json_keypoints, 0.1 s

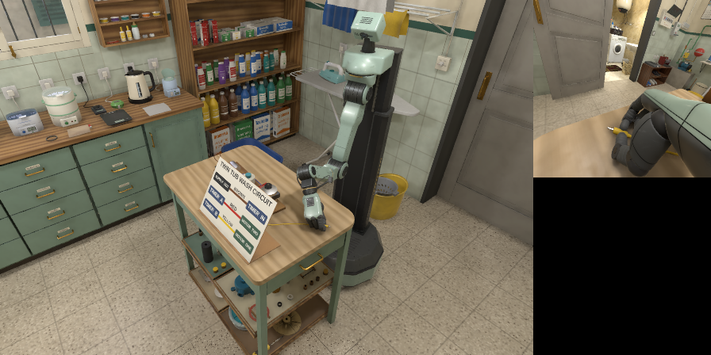R 598 127 -3, -11 38 -92, 92 38 5, 0, tips 24 42 128, 26 66 130, 8 53 77, -13 51 68. Base. Camera 1652 574 1077, -66 -48 -58, -58 81 -1
{"arm": {"points": [611.0, 81.3, 107.5, 588.5, 123.1, -3.2, 607.0, 130.7, -2.2], "thumb": [23.6, 42.3, 127.6], "index": [25.7, 66.0, 130.3], "middle": [7.9, 53.3, 76.8], "ring": [-13.4, 50.6, 68.5]}, "base": [0.0, 0.0, 0.000]}

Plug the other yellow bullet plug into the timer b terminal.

{"arm": {"points": [611.2, 81.2, 110.3, 588.3, 123.0, -0.3, 607.2, 130.8, 0.7], "thumb": [24.6, 59.0, 119.0], "index": [27.9, 50.1, 120.5], "middle": [7.9, 54.0, 76.1], "ring": [-13.4, 50.5, 68.4]}, "base": [-0.1, 0.0, 0.000]}
